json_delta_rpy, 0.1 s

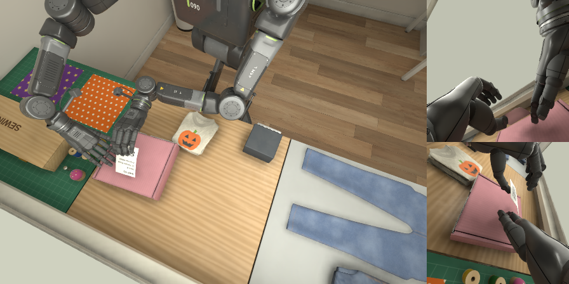R 589 -160 95, -1 -12 -99, 5 99 -12, 29, tips 55 104 74, 27 143 96, 4 153 102, -17 145 98, -40 123 85. L 555 -22 172, 73 25 -64, -61 -20 -77, 36, tips 15 -21 124, 21 -73 126, 4 -73 126, -12 -73 122, -28 -75 109. Base. Camera 571 352 779, -30 -21 -93, -54 84 -1

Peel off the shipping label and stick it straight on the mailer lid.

{"right": {"position": {"x": 0.7, "y": 0.4, "z": -0.3}, "grip": 0.30}, "left": {"position": {"x": -1.2, "y": -0.7, "z": -6.2}}}
